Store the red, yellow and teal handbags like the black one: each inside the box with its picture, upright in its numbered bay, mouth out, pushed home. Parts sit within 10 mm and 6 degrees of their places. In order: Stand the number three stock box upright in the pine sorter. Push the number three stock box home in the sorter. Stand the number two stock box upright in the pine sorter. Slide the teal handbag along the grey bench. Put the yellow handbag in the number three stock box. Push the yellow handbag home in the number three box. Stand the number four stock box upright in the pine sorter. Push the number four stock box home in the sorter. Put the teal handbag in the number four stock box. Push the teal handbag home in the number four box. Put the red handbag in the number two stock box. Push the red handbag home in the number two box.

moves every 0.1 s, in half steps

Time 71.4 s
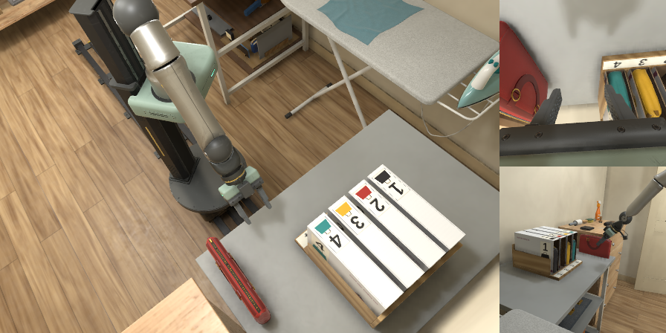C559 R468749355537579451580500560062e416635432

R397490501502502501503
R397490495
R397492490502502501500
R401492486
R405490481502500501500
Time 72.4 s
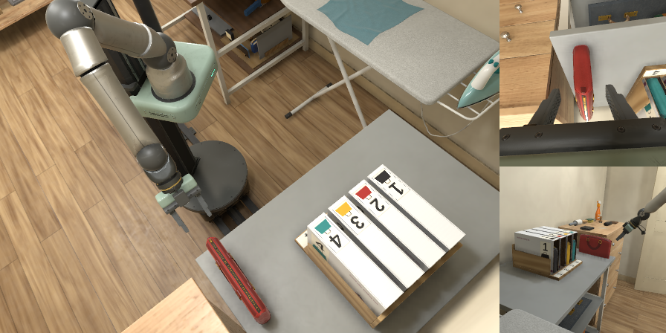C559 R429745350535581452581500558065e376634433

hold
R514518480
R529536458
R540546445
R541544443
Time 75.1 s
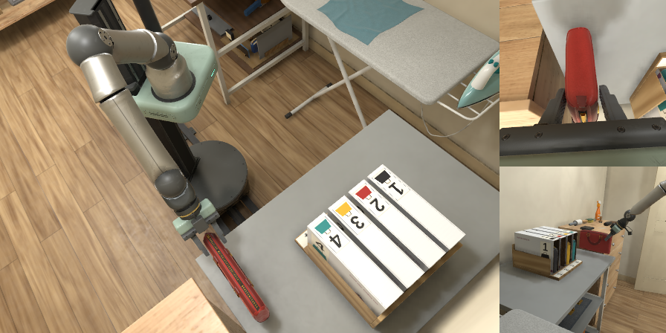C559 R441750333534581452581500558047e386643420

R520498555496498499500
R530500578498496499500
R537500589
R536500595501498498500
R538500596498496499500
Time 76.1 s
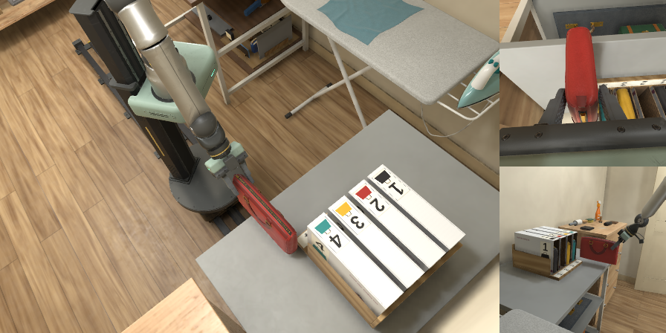C559 R463751379538581454577500563047e411627444

R577498568498490499500
R582498566498488499500
R583498564498488499500
R582498561499490497500
R578498560499490497500
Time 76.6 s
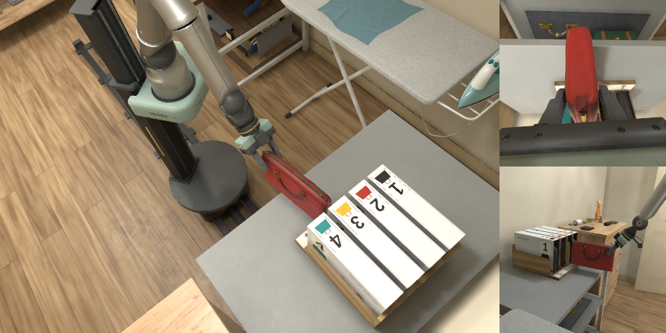C559 R483751396541581457571500570047e426626455

R566498551499492497500
R551498539499494497500
R529498520
R509498505498498499500
hold
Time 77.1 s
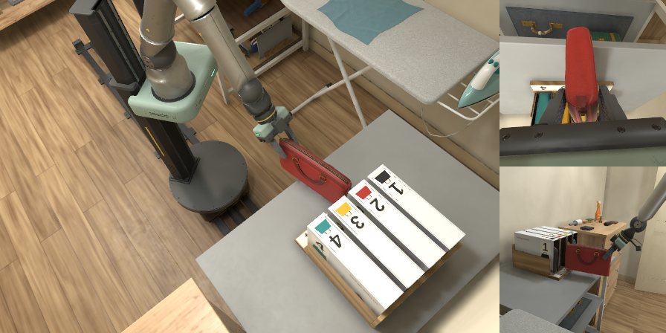C559 R496751407544581460567500574047e432627460

hold
hold
hold
R500496500
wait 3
R505498491
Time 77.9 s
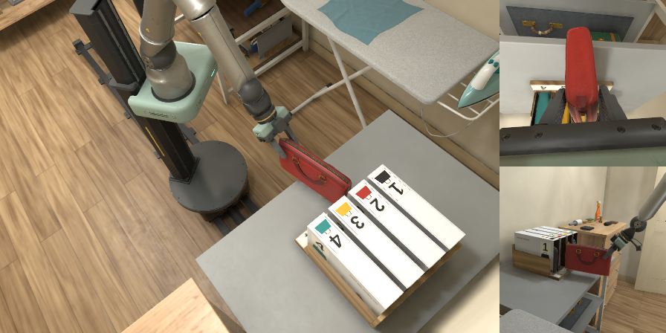C559 R496751407544581460567500574047e432627460

R513498483
R514498480
R511498483
R505498487
R500498489
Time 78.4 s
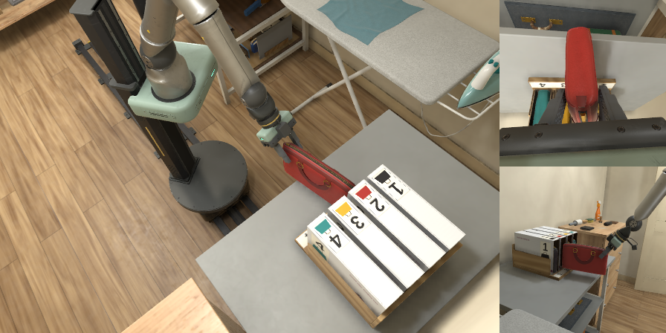C559 R499751402544581460567500574047e434628458

R495496490
R495496492499502497500
R503498493
R515498495498504499500
R530500499498510499500
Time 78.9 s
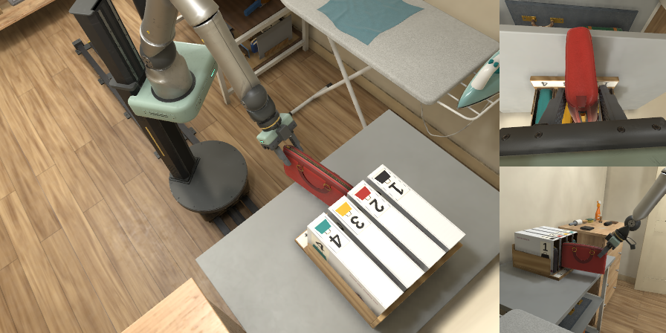C559 R500751400543581459569500573047e435629458

R542498503498516499500
R546498498499516497500
R549496491499514497500
R546500475498512499500
R546502464496506499500
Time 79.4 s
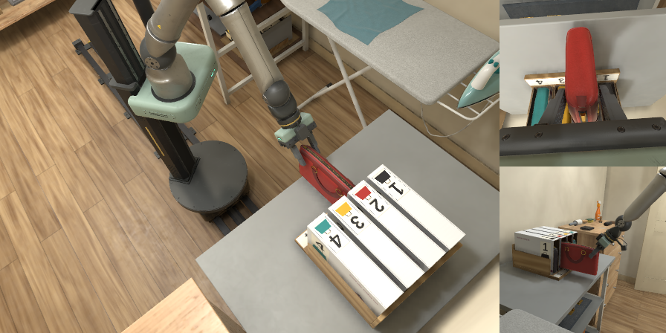C559 R512751398536581454578500562047e451635469

R545504449497502497500
R548504437497502497500
R552504436
R550502436
R548502435
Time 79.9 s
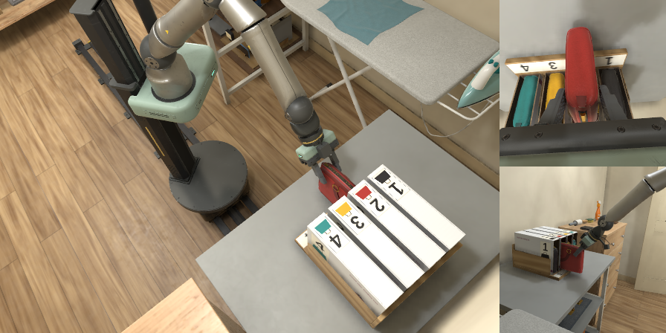C559 R526753381536581453579500561047e461646461

R546502436
R540502445
R532500456
R517500477
hold
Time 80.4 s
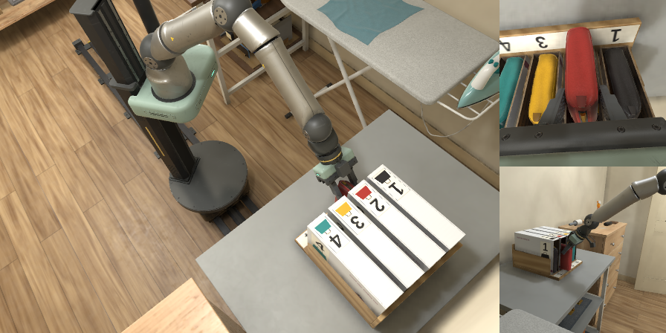C559 R536754368536580453579500561047e466656454

hold
R500498500502500501510
hold
hold
hold
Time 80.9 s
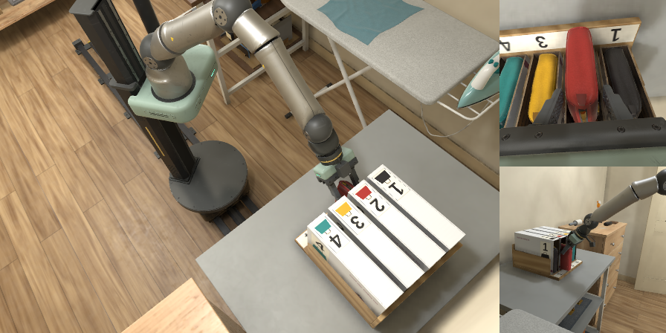C559 R536753368536581454579500561057e466656454

R499500504
R485504522
R470508540
R465508547
R469506542
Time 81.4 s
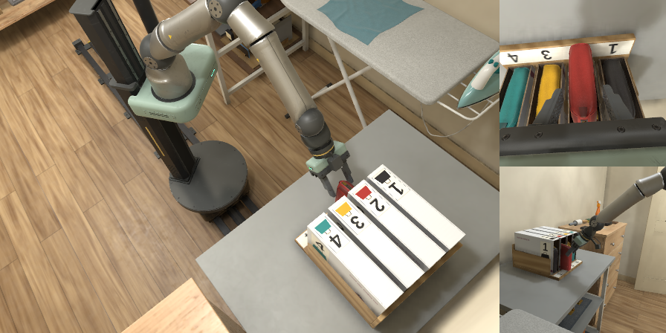C559 R530755375536581453579500561057e463651457

R482504525
hold
R500502500
R500500500500500500477
hold
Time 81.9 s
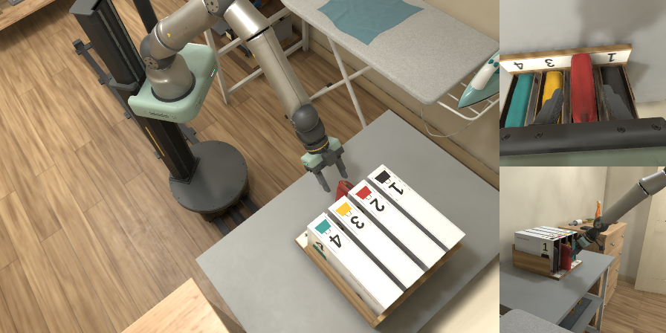C559 R528755378536581453579500561052e462649459

hold
hold
R501500496
R510500485
R521500472
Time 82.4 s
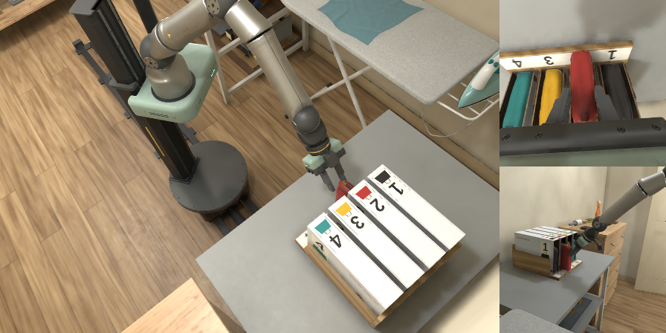C559 R529755377536581453579500561034e463650458

R527502463
R528500461
R526500465
R525500469
R514500480
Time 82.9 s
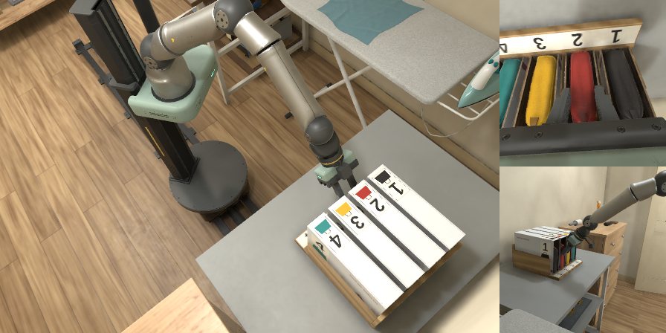C559 R537755367536581453579500561034e467658453

hold
hold
hold
R483488523
R465474547500500500520
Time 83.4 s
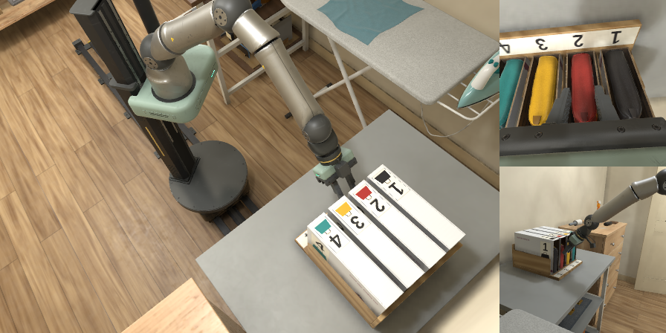C559 R535755368536581453579500561034e466656454

R455456562
R452448565500500500528
R451440567
R453438561499500502513
R461448551
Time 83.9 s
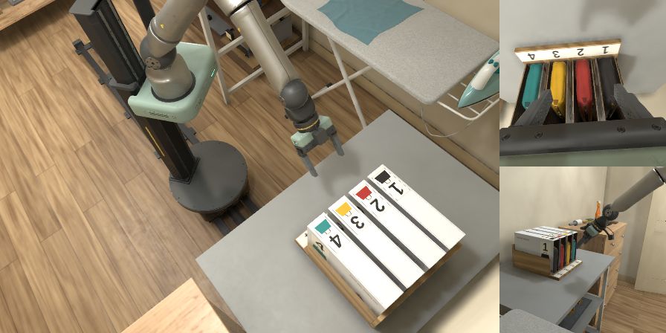C559 R522740386537580453579500561090e454638469

R469460542
R483478521
R495494507
hold
R500500500
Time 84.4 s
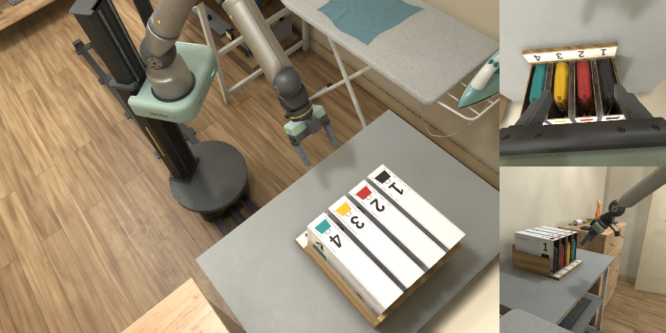C559 R518734392536581453579500561090e449633475

hold
hold
hold
hold
hold
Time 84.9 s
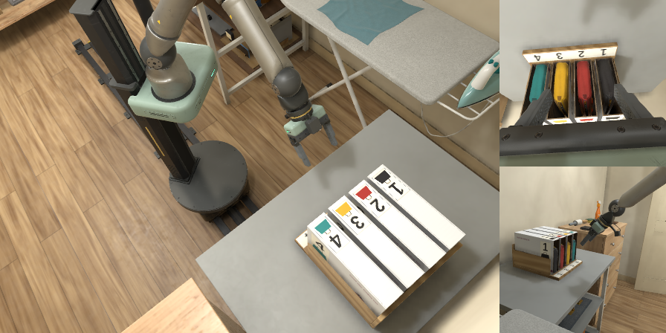C559 R518734391536581453579500561090e449633475

hold
hold
hold
hold
hold
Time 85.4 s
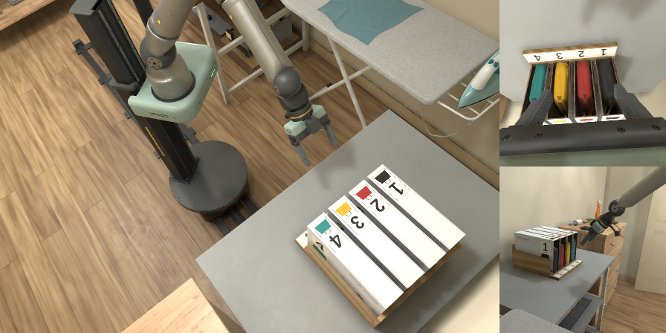C559 R518734391536581453579500561090e449633475

done
